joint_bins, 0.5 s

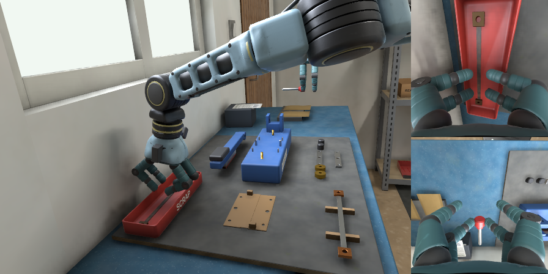R joints 124 36 -127 102 -66 71 128, 483 -162 164, 0 0 -100, -24 97 0, 57, tips 19 -37 131, 19 37 131, -19 16 131, -19 -16 131. L joints 89 49 -111 52 -81 62 -164, 612 460 42, 18 5 -98, -95 -23 -19, 18, tips 18 17 109, 19 -17 109, -19 -17 109, -19 17 109. Torso joints 681. Base. Camera 195 865 336, 56 -77 -30, -82 -56 -10

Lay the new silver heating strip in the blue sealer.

128 128 128 127 128 128 128 132 128 128 128 128 128 128 128 128 128 128 128 128 151 203 117 255 86 141 185 40 128 128 128 128 128 128 128 128 128 128 128 128 128 128 128 128
